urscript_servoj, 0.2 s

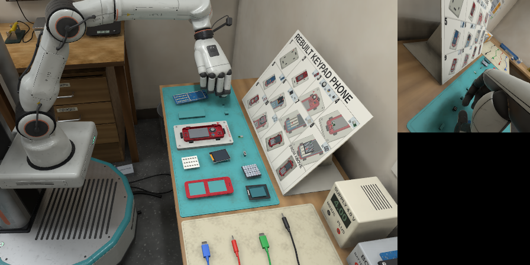R joints -21 23 76 -68 100 65, 676 94 23, 0 -1 -100, 36 -93 1, 2, tips 24 49 154, 26 84 157, 8 62 106, -14 57 94, -30 55 84. Torso joints 213. Base. Camera 564 -819 704, 4 72 -69, 100 -4 2
servoj([-0.3681, 0.4044, 1.3227, -1.1932, 1.7413, 1.1294])
rq_move(251)
set_thumb([0.024, 0.049, 0.154])
set_index([0.026, 0.084, 0.157])
set_middle([0.008, 0.062, 0.106])
set_ring([-0.014, 0.057, 0.094])
set_little([-0.030, 0.055, 0.084])
set_torso([0.213])
set_base([0.000, 0.000, 0.0000])

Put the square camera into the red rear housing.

servoj([-0.3626, 0.4559, 1.2650, -1.1851, 1.7414, 1.1207])
rq_move(250)
set_index([0.025, 0.084, 0.157])
set_little([-0.030, 0.055, 0.085])
set_base([0.000, 0.000, 0.0001])
